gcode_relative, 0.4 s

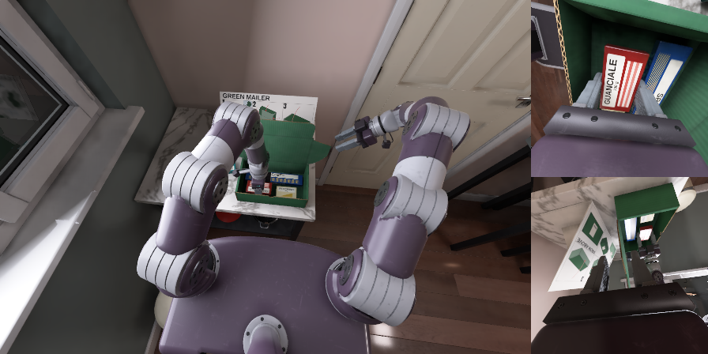R 558 -212 1020, 0 70 -71, -100 0 0, 41. L 437 83 820, 0 0 -100, 100 0 0, 57. Base. Camera 12 7 1648, 50 6 -86, 12 -99 0

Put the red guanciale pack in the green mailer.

T1 G91 G1 X-0.3 Y0.0 Z0.2
T2 G91 G1 X0.6 Y-0.3 Z-18.9 A-0.2 B0.1 C0.0 S47.2
